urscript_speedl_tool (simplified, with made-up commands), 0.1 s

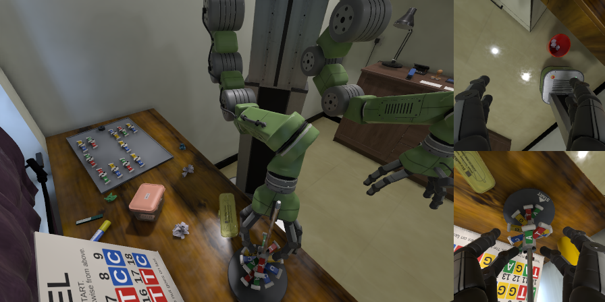R 100 451 229, -10 94 -33, 95 0 -30, 103, tips 19 -55 147, 18 64 147, -18 26 146, -18 -26 146. L 480 423 365, 0 100 0, -96 0 27, 126, tips 18 74 147, 18 -74 147, -18 -74 147, -18 74 147. Base. Camera 579, 2 63 78, 100 -3 0

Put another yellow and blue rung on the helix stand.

right: speedl(in_tool([0.006, 0.002, -0.102, 0.00, 0.12, -0.01]), a=5)
right: rq_move(100)
right: set_thumb([0.000, 0.042, 0.001])
right: set_index([0.000, -0.043, 0.000])
right: set_middle([0.000, 0.000, 0.000])
right: set_ring([0.000, 0.000, 0.000])
left: speedl(in_tool([0.000, 0.000, 0.000, 0.00, 0.00, 0.00]), a=5)
left: rq_move(0)
left: set_thumb([0.000, 0.000, 0.000])
left: set_index([0.000, 0.000, 0.000])
left: set_middle([0.000, 0.000, 0.000])
left: set_ring([0.000, 0.000, 0.000])
set_base([0.000, 0.000, 0.00])
